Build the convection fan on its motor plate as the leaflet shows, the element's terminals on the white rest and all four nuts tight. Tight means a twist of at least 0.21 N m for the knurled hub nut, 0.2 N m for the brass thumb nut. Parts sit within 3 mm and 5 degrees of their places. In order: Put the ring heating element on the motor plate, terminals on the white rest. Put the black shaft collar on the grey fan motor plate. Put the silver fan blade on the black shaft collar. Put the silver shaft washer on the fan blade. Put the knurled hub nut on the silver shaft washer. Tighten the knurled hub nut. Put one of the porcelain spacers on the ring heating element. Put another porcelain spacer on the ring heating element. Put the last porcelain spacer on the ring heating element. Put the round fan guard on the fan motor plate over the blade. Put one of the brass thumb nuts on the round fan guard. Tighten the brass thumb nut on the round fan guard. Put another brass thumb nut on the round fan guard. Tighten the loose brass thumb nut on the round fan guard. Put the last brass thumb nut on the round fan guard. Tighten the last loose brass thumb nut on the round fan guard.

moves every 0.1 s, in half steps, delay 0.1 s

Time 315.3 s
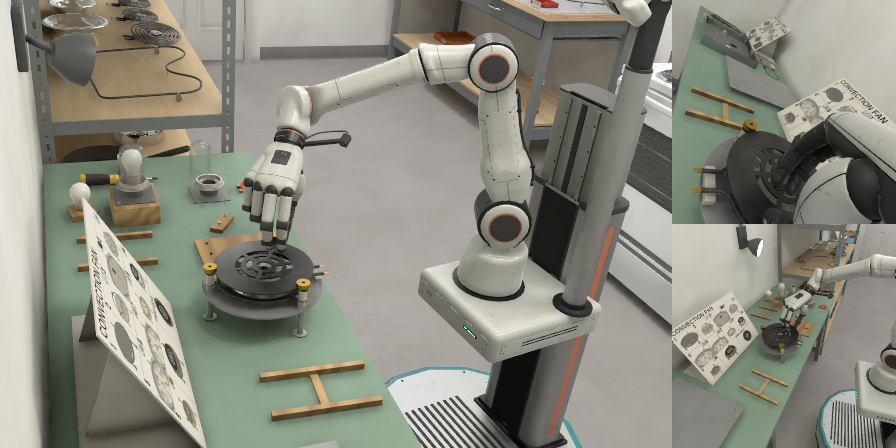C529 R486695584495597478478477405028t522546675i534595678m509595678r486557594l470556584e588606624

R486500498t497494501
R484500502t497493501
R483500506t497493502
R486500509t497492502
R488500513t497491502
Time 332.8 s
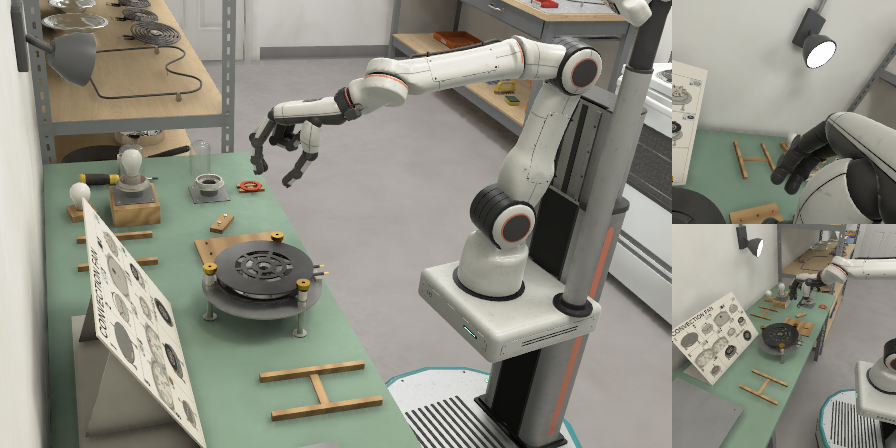C529 R482662597470595493409473531039t521536677i534596678m509597678r486557594l470555585e631606629

hold
hold
R501500501
hold
hold
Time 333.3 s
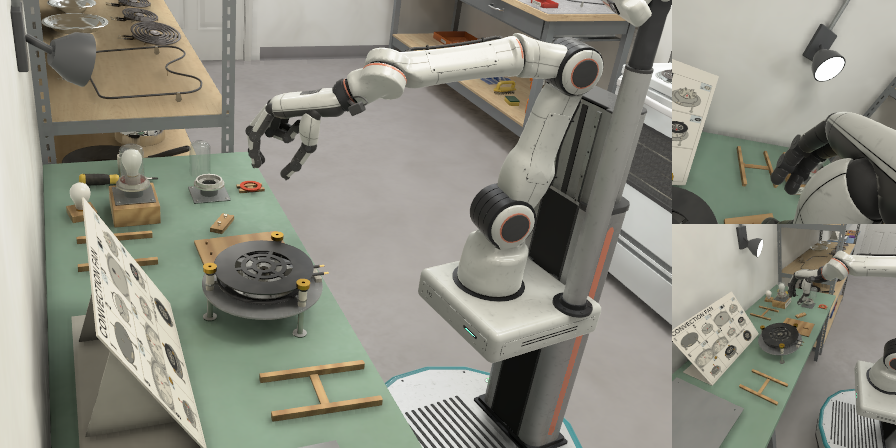C529 R481660597470595495407472523039t521536677i534596678m509597678r486557594l470555585e631606628

hold
hold
hold
hold
hold
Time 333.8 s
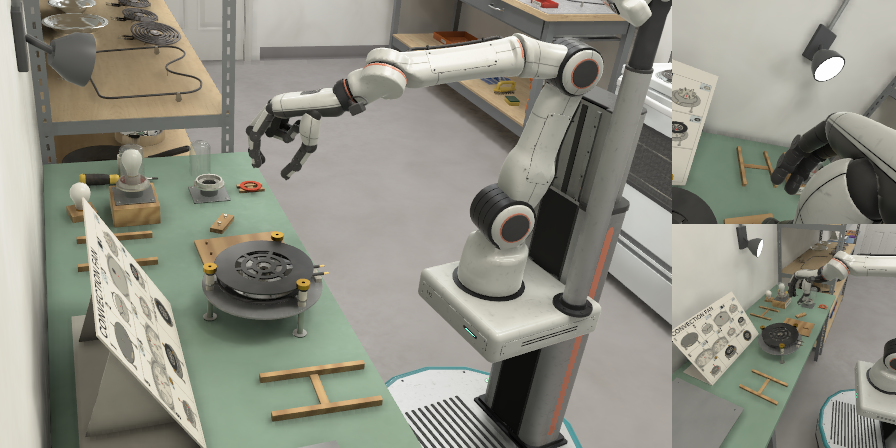C529 R481660597469595495407471523039t521536677i534596678m509597678r486557594l470555585e631606628

hold
hold
hold
hold
hold
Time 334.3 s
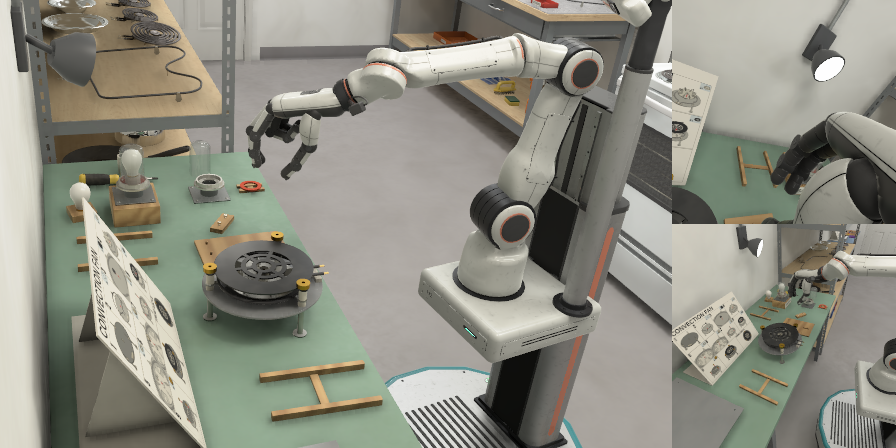C529 R481660597469595495407471523039t521536677i534596678m509597678r486557594l470555585e631606628

done
